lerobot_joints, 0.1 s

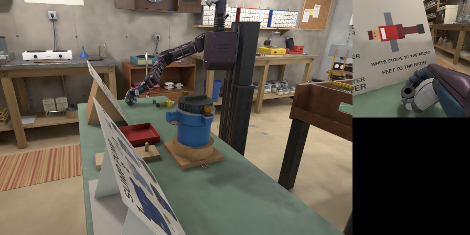R joints 68 15 -103 85 8 -48 146, 578 103 828, 25 67 -70, 94 -35 0, 24, tips 12 20 104, 20 56 105, 5 57 105, -8 34 53, -18 33 48. Torso joints 647. Base. Camera 472 1399 1245, -12 -92 -37, -99 12 3
{"j1.pos": 68.3, "j2.pos": 15.3, "j3.pos": -102.6, "j4.pos": 84.7, "j5.pos": 8.4, "j6.pos": -48.2, "j7.pos": 145.7, "grip.pos": 29, "thumb_x.pos": 12.4, "thumb_y.pos": 19.9, "thumb_z.pos": 104.1, "index_x.pos": 19.9, "index_y.pos": 55.8, "index_z.pos": 105.3, "middle_x.pos": 4.8, "middle_y.pos": 56.8, "middle_z.pos": 105.3, "ring_x.pos": -8.4, "ring_y.pos": 33.5, "ring_z.pos": 53.5, "little_x.pos": -17.6, "little_y.pos": 33.1, "little_z.pos": 48.2, "t1.pos": 647.2, "forward.pos": 0.0, "left.pos": 0.0, "turn_left.pos": 0.0}

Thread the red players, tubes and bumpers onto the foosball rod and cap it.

{"j1.pos": 72.9, "j2.pos": 18.6, "j3.pos": -102.9, "j4.pos": 92.7, "j5.pos": 12.4, "j6.pos": -52.6, "j7.pos": 145.4, "grip.pos": 11, "thumb_x.pos": 13.4, "thumb_y.pos": 33.7, "thumb_z.pos": 100.7, "index_x.pos": 18.9, "index_y.pos": 48.3, "index_z.pos": 103.5, "middle_x.pos": 5.1, "middle_y.pos": 48.7, "middle_z.pos": 102.3, "ring_x.pos": -8.4, "ring_y.pos": 33.5, "ring_z.pos": 51.5, "little_x.pos": -17.6, "little_y.pos": 33.1, "little_z.pos": 46.4, "t1.pos": 648.2, "forward.pos": 0.0, "left.pos": 0.0, "turn_left.pos": 0.0}
